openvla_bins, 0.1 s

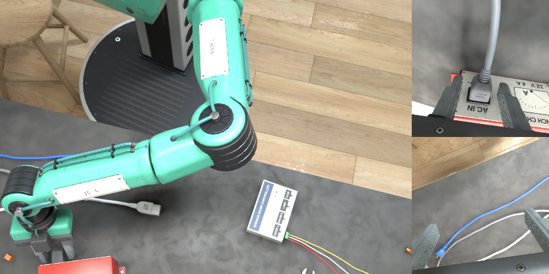R -488 -121 961, 0 36 93, 90 40 -15, 110. L -311 245 1012, 5 71 70, 99 -12 4, 45. Camera 1086, 0 -36 -93

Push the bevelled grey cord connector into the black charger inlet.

128 128 128 128 128 128 255 128 128 128 128 128 128 125
